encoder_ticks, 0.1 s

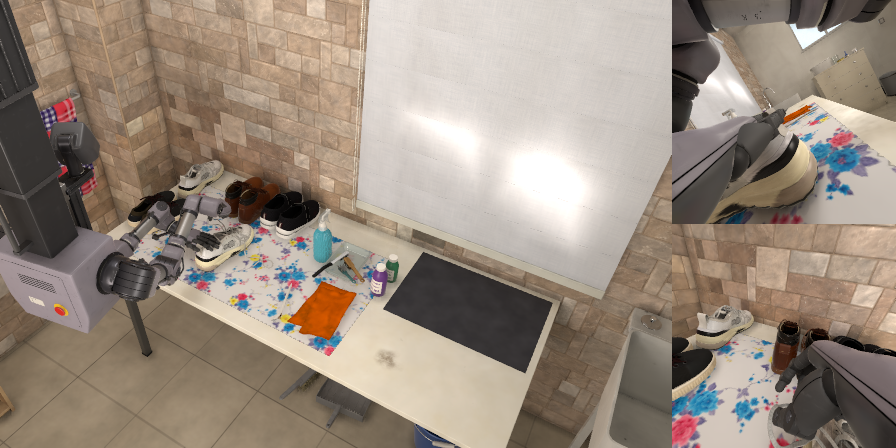R joints 42 -18 65 -3 -64 25, 718 -42 868, 10 45 -89, 99 -15 3, 9, tips 13 29 124, 22 63 125, 5 43 72, -11 41 63, -27 38 58. L joints 38 -14 60 55 -92 -73, 551 -62 788, -13 -48 -87, -3 88 -48, 30, tips 56 -103 74, 30 -143 97, 5 -153 102, -20 -145 97, -45 -123 84. Torso joints 370. Base. Camera -801 -1124 2333, 73 25 -64, 35 -94 2
2529,1839,2791,2010,1325,2330,9,13,29,124,22,63,125,5,43,72,-11,41,63,-27,38,58,2475,1892,2733,2675,999,1214,30,56,-103,74,30,-143,97,5,-153,102,-20,-145,97,-45,-123,84,370,0,0,2048

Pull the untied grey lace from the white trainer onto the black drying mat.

2518,1835,2804,2007,1334,2324,18,15,24,124,23,69,125,5,44,75,-11,41,66,-27,38,59,2471,1891,2723,2645,996,1227,15,53,-105,74,27,-137,104,5,-153,103,-16,-132,109,-43,-121,86,369,0,0,2048
